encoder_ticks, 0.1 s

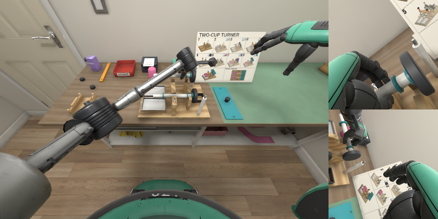R joints 20 59 22 120 81 -81 -27, 470 -349 313, 41 -6 -91, 68 69 26, 96, tips 15 -12 123, 21 106 124, 4 106 125, -13 107 122, -28 104 102. L joints 66 -3 -58 70 6 -77 57, 637 -93 146, 26 1 -97, -97 0 -26, 15, tips 15 -32 124, 23 -62 125, 6 -62 125, -10 -43 56, -22 -42 51. Torso joints 267. Base. Head 0 46. Camera 123 -1 495, 62 0 -78, 0 -100 0
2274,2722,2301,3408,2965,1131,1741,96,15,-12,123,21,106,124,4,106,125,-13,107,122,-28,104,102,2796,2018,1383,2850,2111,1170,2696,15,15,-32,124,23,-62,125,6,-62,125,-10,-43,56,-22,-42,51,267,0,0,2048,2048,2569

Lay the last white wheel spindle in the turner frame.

2274,2721,2302,3409,2965,1131,1741,96,15,-12,123,21,106,124,4,106,125,-13,107,122,-28,104,102,2809,2033,1340,2841,2136,1193,2733,1,17,-49,118,23,-53,122,6,-54,122,-10,-43,56,-21,-41,51,267,0,0,2048,2048,2569
